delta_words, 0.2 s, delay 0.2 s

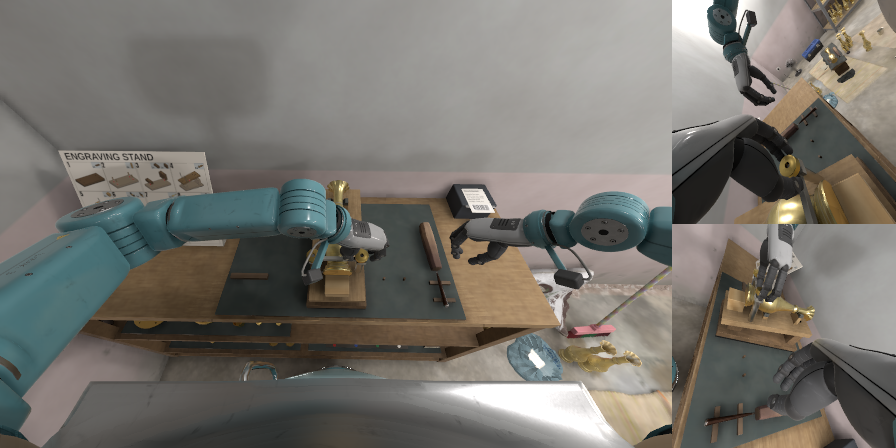R 291 440 252, 0 100 0, -76 0 65, 16, tips 16 31 124, 24 62 125, 7 62 125. L 56 432 249, -1 98 17, -99 2 -16, 34, tips 15 -22 124, 24 -71 126, 7 -71 125. Base. Head 0 52. Camera 642, 0 79 61, 100 0 0

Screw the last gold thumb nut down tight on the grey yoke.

R right 0 open 1t500499500i500500500m500500500 L right 2 up 1 away 1 tipaway 1 ccw 50 tipright 9t500500500i500500500m500500500 B500500500
